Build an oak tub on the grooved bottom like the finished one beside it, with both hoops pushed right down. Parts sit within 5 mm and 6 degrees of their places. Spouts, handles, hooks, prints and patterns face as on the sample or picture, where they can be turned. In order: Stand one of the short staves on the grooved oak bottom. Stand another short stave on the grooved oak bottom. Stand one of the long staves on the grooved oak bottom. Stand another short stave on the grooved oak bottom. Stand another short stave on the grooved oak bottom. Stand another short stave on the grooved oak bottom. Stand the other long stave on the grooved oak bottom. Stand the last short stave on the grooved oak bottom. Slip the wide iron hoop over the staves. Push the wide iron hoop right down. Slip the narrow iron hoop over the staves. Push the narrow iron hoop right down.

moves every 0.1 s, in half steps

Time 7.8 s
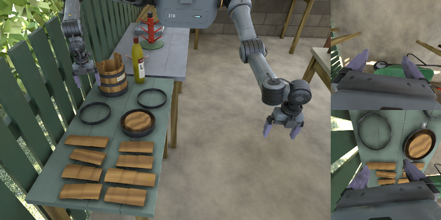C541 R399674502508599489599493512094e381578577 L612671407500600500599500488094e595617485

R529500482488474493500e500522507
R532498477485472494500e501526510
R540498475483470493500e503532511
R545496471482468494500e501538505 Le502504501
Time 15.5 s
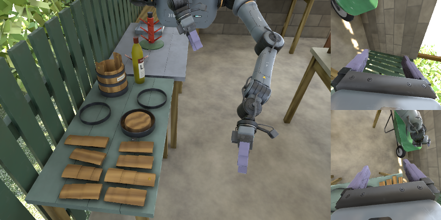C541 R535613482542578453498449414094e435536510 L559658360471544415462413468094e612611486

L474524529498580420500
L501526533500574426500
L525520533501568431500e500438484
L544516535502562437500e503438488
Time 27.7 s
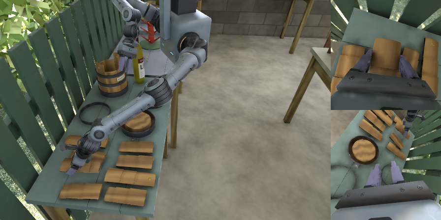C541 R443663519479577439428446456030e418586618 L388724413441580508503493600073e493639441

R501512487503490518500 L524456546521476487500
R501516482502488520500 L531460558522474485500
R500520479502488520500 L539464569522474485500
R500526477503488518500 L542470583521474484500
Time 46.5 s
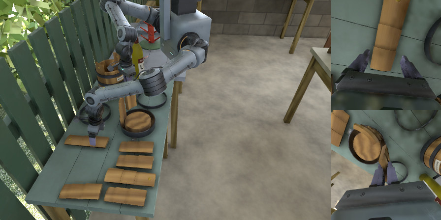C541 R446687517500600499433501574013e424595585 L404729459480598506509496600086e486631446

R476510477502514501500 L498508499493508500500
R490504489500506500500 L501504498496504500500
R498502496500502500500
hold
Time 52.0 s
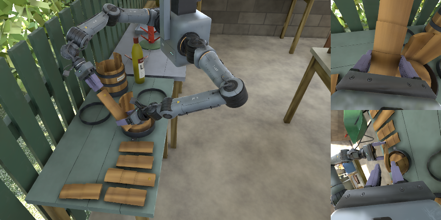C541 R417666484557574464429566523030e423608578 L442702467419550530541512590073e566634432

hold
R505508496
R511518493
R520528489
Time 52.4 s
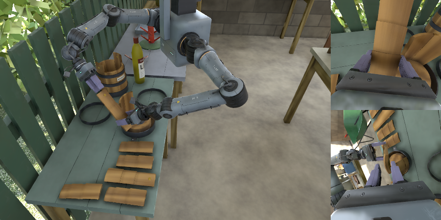C541 R418668483557574464429566523030e422609578 L442702467419550530541512590073e566634432

R524534486498500499470
R519528488
R510516492
R505508496
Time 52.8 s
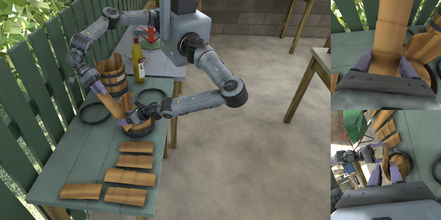C541 R422674480557573463429567523019e422613577 L442702467419550530541512590073e566634432

hold
hold
L500500500499500502513
hold
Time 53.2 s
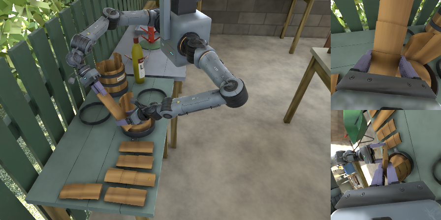C541 R422674480557573463429567523013e422613577 L442702467419550530541513590073e566634432

hold
hold
hold
L500500500
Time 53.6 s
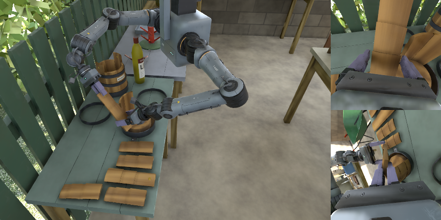C541 R422674480557573463429567523013e422613577 L442702467418549530541513590086e566634432

L505494499
L516484496
R500496500499498502500 L527476490
R502492501498496503500 L535470488501498498500
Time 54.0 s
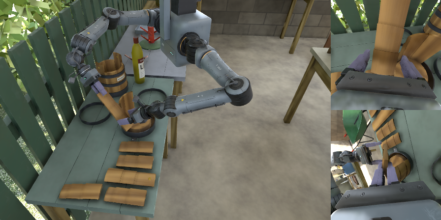C541 R422674480557574464428566522013e422613577 L447698466418550530541513590086e571634434

R502484504496492507500 L529472487502498497500
R503474506492484514500 L514486487500496496500e524504514
R507464511491478520500 L499494481500494496500
R517462519491476520500 L492500474501494494500
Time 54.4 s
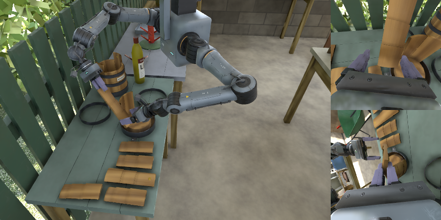C541 R424668483552579467419557509013e423606579 L449695462419552527538511592086e577634437

R524464526490474522500 L490506466502494492500
R530468532490472522500 L483506458502494492500
R537472536491470520500 L476508449501492494500
R543478541491470520500 L472512444500492493500
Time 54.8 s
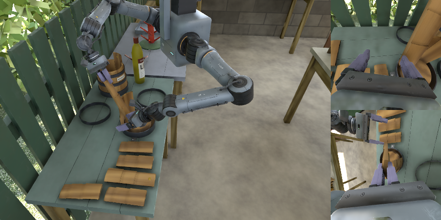C541 R431661490544585470410542487014e423596586 L445697452421556524534508594086e573634435

R551480548494468518500 L468514435500492493500
R549484547494470518500 L465516433501494494500
R551488548493470519500 L464520430501492494500
R553492552493468519500 L461522428500492493500
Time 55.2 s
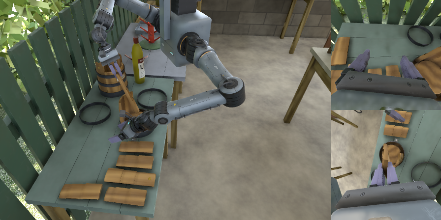C541 R442658501537590476411527464013e423586595 L437700437423560520529505596086e564633431

R554496550496468519500 L459522427500492493500
R552500549496468519500 L457522424500492493500
R552504549497468517500 L458526422501492494500
R551504548497468517500e524464519 L457528424501492494500
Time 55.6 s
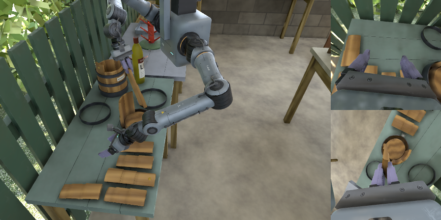C541 R454659512529594481420513442013e426579601 L428706420425564517524503597086e550633428

R548508544499468518500e527466513 L458530425500492493500
R543512541500468516500e524472507 L457528426500490493500e428500497
R539514537501466514500e522476501 L458530429499490495500
R535516532500466516500e524478495 L459528432500492496500
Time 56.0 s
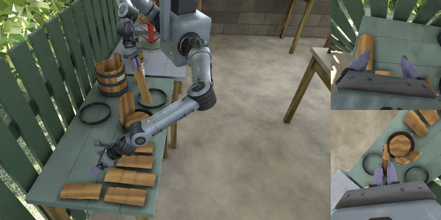C541 R463661520520597487436503423013e432572603 L418712404427567512518502598086e534634427

R528520528500466516500 L466534436501492494500
R520522521503466515500 L467534441500490493500
R512524512504466514500 L470534448499490495500
R504526505504466514500 L474534453499492495500
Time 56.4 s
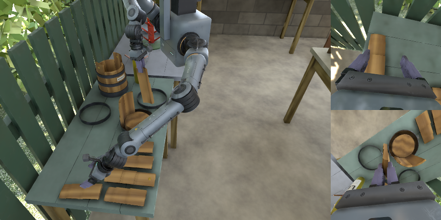C541 R467667524511599493458498409013e438568599 L411720392430571508512501599086e518638430

R495528497504468514500 L479534460500492493500
R485528486505468512500 L481532468501490494500
R477528480505468512500 L488530477500492496500
R475524476506474510500 L495526485498494496500
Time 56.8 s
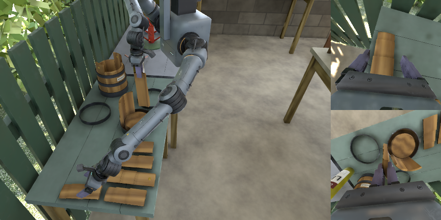C541 R464673521502600499482499402013e444568591 L407727386432573504506500600086e506645435

R479516481503482506500 L500518493499494497500
R488508488501490503500 L499508497
R496504495 L498502499
R498502499
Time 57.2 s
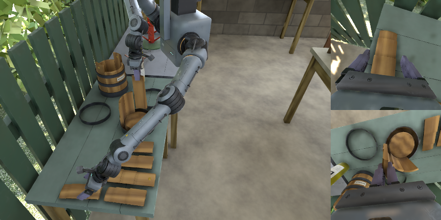C541 R461675519501600500488500401013e446568587 L407729385433574503504500600086e504646436

hold
hold
R499500495502500501500 L499502502498500499500
R500502488 L499506502
R498506483501500503500 L500514500
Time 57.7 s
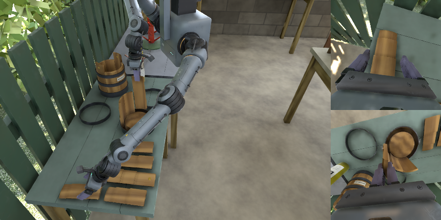C541 R461675518500600500488500401013e447569585 L407729385433574502504500600086e504646436

R497508482501502503500 L500522500
R497512489 L499530502
R499516495 L499532502
R498524499 L499526502
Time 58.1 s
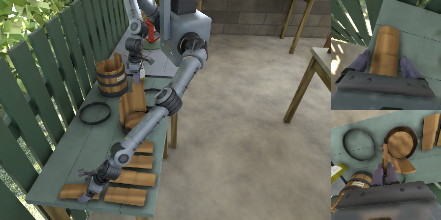C541 R461678515499600501487501401013e448571582 L407735386433574503504500600086e501651439

R500530500 L501514498
R500530500
R500526500
R500518500
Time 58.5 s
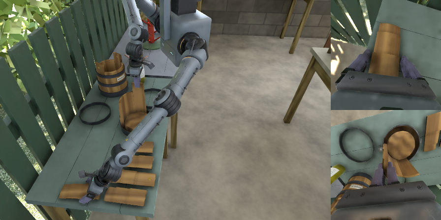C541 R460685515499600501487501401013e446574579 L407737385433574502504500600086e500653439

hold
R500502500 L500500500
hold
hold
R500500500
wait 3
R500500500500500500517 L500500500500500500479
hold
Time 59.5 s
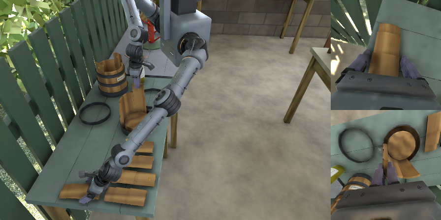C541 R460685515499600501487501401013e446574579 L407737386433574502504500600086e500653439

hold
hold
hold
hold
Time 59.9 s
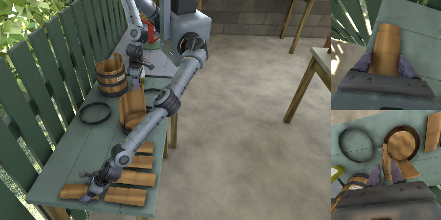C541 R460686515499600501487501401030e446574579 L407737386433574502504500600073e500653439

R500494500 L500494500
R500482500 L500482500500500500490
R500466500 L498464499
R501448498499504497500 L500446500499502502500
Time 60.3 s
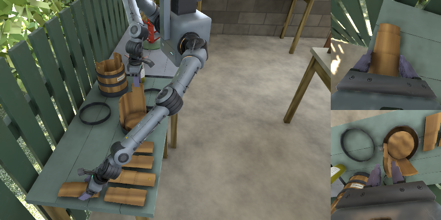C541 R461680515499600501487501401030e447572580 L407732386433574502504501600073e502649438

R500444496496510495500 L503432502499504506500
R498456492492518490500 L506430506498506511500
R495470488489524487500 L511432513496510514500
R491474481487528486500 L516432523494510518500
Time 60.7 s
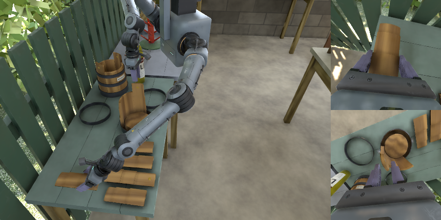C541 R460671513507600493472495404030e443570588 L409716388427568504509504599073e514640431

R487476474488530484500 L526434531493510519500
R484480468490532482500 L533440538493510519500
R480482463491532481500 L539448544494510518500
R476486458491530481500 L544452551496512519500
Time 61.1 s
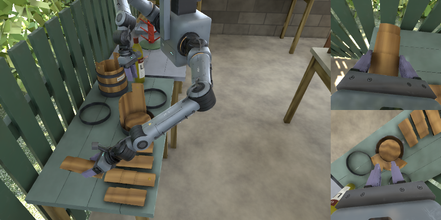C541 R456666505517597483449494414030e435575592 L417704397419558506515511598073e534635428

R474490453492528479500 L549458554493512519500
R474492450492528479500 L553464559493510519500
R472494449493530477500 L556470563493508519500
R471498446494530478500 L558474564493508519500
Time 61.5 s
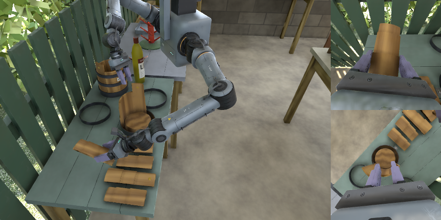C541 R450665494529592472431500428030e428583591 L429696410412546509520519596073e554634429

R471500443494528478500 L558478564493508519500
R472502442495528476500 L558482564493508519500
R472504444496528475500 L557488566493508519500
R475506444496526475500 L556490563492508518500
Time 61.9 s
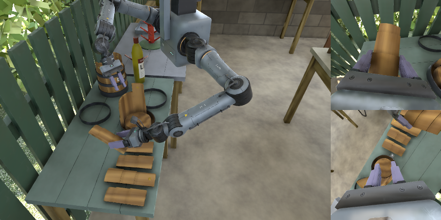C541 R443665481538584462418512444030e424594587 L442693424407534512522528594073e571633434

R475508444497526473500 L555494560492508518500e554498527
R478510446497524473500 L550496557492506521500e543504525
R484510449497524473500 L545496554492506521500e533500519
R487510451500524472500 L539498548492506518500
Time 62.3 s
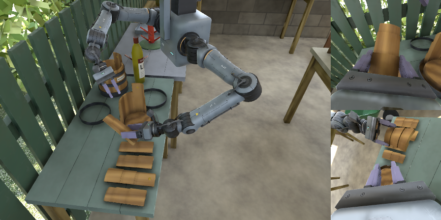C541 R439667470547575453413530460030e422605581 L453691437403520514521537591073e581633439

R490514454501524470500 L535502539492506518500
R495514460499522469500 L527502532491504520500
R500514465501520470500 L519502527491504520500
R506514471502518473500 L509502519492504518500
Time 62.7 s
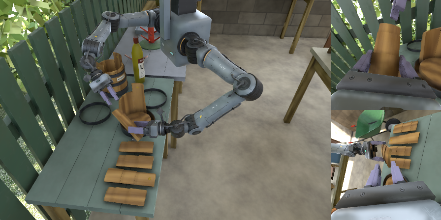C541 R438671461555564446417550474030e422617576 L458692443402507517518546587073e582633439

R509512477501516478500 L504502509494502515500
R505508487500512484500 L500502504497502510500e478504487
R503504495501506491500 L499500502499502506500
R501500498500502496500
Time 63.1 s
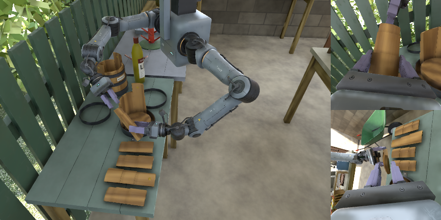C541 R439672459557558442421558480030e421623575 L459692444402501518516549586073e577634437

hold
hold
R507506495
R515514490
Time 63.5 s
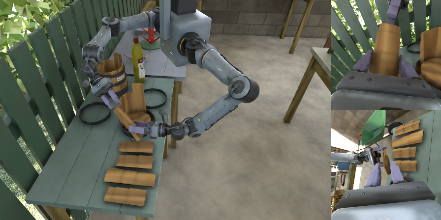C541 R441673458558558442422559480030e421624575 L458692444402501518516549586073e577634437

R523524484 L500500500
R527528478500502500470
R523522484
R512514491
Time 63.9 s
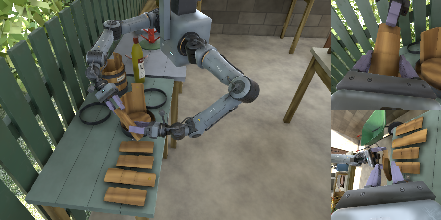C541 R446678454557558442421559481025e424627572 L459692444402501518516549586073e577634437

R505506496
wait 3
L498500499500498500513
hold
hold
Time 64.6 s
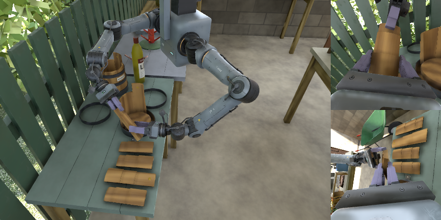C541 R446679454557558442421559481014e424628571 L459692444402500518516549586073e577634437

hold
hold
hold
L508496502
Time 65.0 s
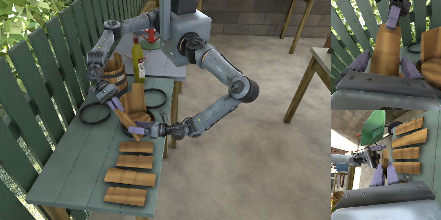C541 R446679454557558442421559481014e424628571 L458692444401500517515549586086e577634437

L519486507e517484507
R500500500499500502500 L532478509499500497500e532472516
R500500500500498504500 L542472508501500494500
R505500507503496511500 L538474502504500489500
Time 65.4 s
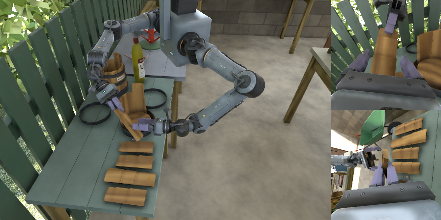C541 R446679454556559442420557481014e424627571 L465688446401503517516549586086e584629441

R513500517505492519500 L528486488507500481500
R523498532506488525500 L514504469509498473500
R536492549506484529500 L506516446512498468500
R549492566508484530500 L500526426511496465500
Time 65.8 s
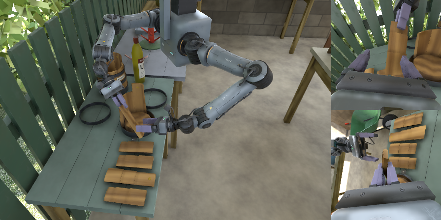C541 R451678461549571450413543476014e423618573 L469688439404520517524539589086e591623446

R557492577509484528500 L494534411511494465500
R561490582507482527500 L488540405510494467500
R559492581508482526500 L485544403508494470500
R558496580510484522500 L484548405507492472500
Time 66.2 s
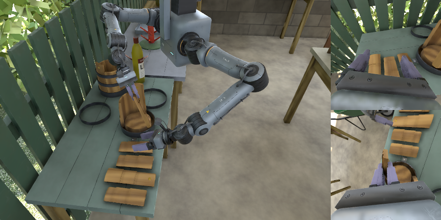C541 R464676479537584460409525467014e422606580 L466696419411543515528525593086e585624442

R554498578510484522500 L483550407507492472500
R551500576511484520500 L482552408507492472500
R548504572511482520500 L482554408507490472500
R541512568513482521500e528456496 L483560411506490471500
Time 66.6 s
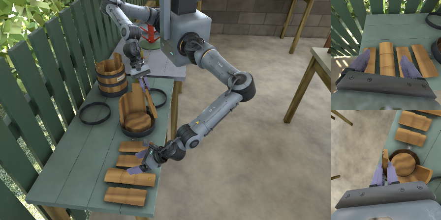C541 R476677496527592471411512457014e425596582 L463708398421560513526513596086e571631434

R533518566513480521500 L483566414505488468500
R521526556515478522500 L484568424505488468500
R505536542515478522500 L487566439505488468500e402530482
R494540526514482520500 L494558459503488471500
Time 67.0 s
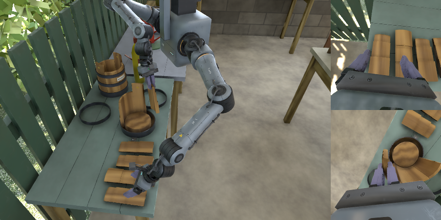C541 R480683508514598484417503444014e432589578 L459723382436576511520503598086e551639429

R487534511511486513500 L497540477501490478500
R487522502507492509500 L503528490500494484500
R494510499 L500512496
hold
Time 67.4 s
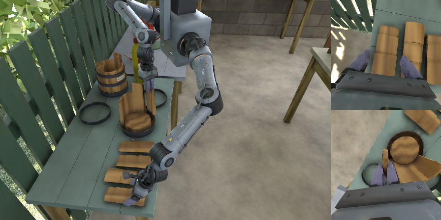C541 R478688509507599491421500438014e436589574 L459729378445583508515500599086e542641428

R500500500
hold
hold
R496502495 L500502500
R491504492 L499506502500498500500
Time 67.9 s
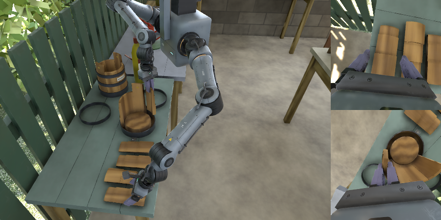C541 R478689509507599490421500438014e436589574 L459729378445583508515500599086e542641428

R487506490500498500500 L499514502
R484508491 L499522502
R488512493 L500530500
R496516495 L500532500
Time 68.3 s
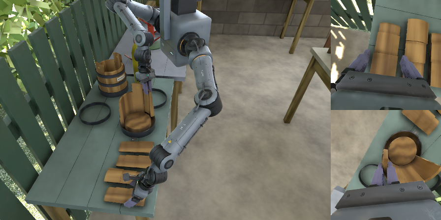C541 R475691507507599491422500438014e435590574 L459734379445583508514500599086e541643428

R501524498 L500524500
R500530500 L500514500
R500530500 L501506498
R500526500
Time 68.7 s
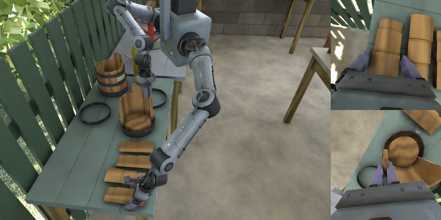C541 R475697507507599490422500438014e435594571 L459738379445583508514500599086e540645429

R500518500 L500500500
R500508500
R500502500
hold
hold
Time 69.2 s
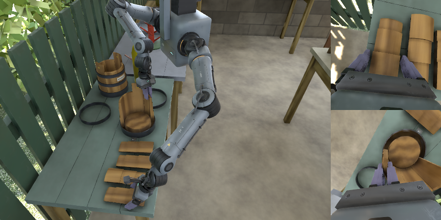C541 R475699507507599490422500438014e435595571 L459738379445583508514500599086e540645429

R500502500501500498516 L500500500500500500479
hold
hold
hold
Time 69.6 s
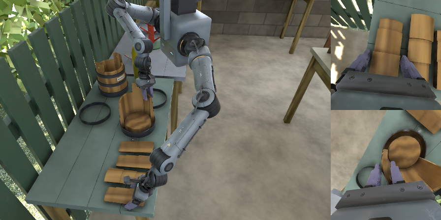C541 R475699507508599491422501438030e435596571 L459738379445583508514500599078e540645429

hold
hold
hold
hold
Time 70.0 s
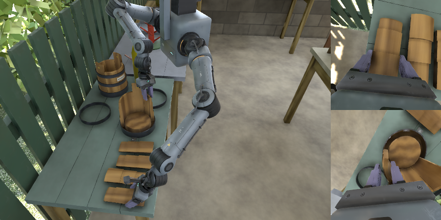C541 R475699507508599491422501438030e435596571 L459738379445583508514500599073e540645429

R500492500 L500492500
R500478500 L500478500
R500456500500502500500 L500460500502500501500
R500434500500504500500 L500444500501502503500
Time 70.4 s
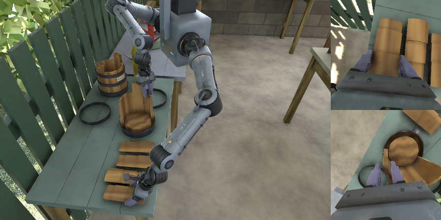C541 R475692507508599491421501439030e435593572 L459731379444583508514500599073e542643428

R499418497497510498500 L500436504501506505500
R498412496496516495500 L500434512506510510500
R491410495493522491500 L498432527508514514500
R485408494494528487500 L497426545508516518500
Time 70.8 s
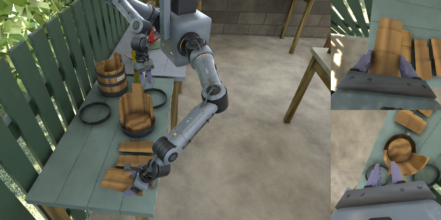C541 R473672506511598485413502450030e434585580 L459716383439577516523498597073e548638428

R477416491495532485500 L500428563508518521500
R472434488495534485500e481488540 L503436578508518521500
R467454485493534484500 L502446592507518523500
R462470485494532483500 L501456600507518523500
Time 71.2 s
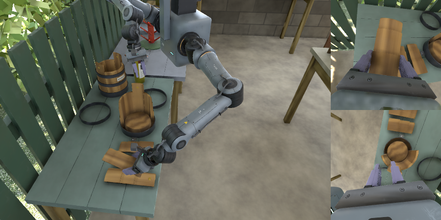C541 R467659503518596476404512474030e429583590 L459703401430565529536498593073e562633431

R461486487496530484500 L503468606508516521500
R460498486497528485500 L502476608508516521500
R461508484497528485500 L501482609507514523500
R461516484496528484500 L501486609507514523500
